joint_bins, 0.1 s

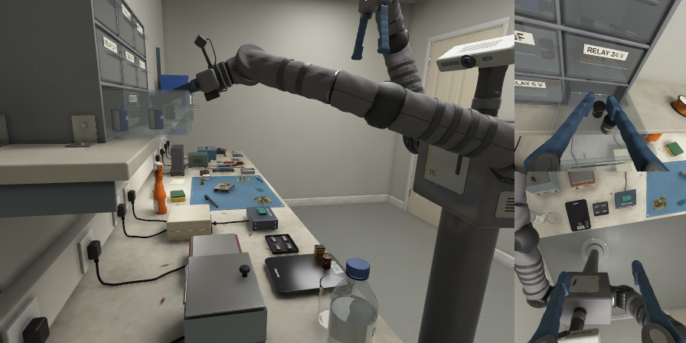R joints 163 17 -113 71 -92 157 157, 327 -94 628, 0 0 -100, 18 -98 0, 124. L joints 109 -6 -97 21 -126 52 29, 911 45 480, 93 0 -36, 2 -100 5, 23. Camera 677 821 485, -3 -97 -24, -100 2 2

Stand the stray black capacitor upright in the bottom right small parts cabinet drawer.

128 128 128 128 128 128 128 255 128 128 128 128 128 128 128 79
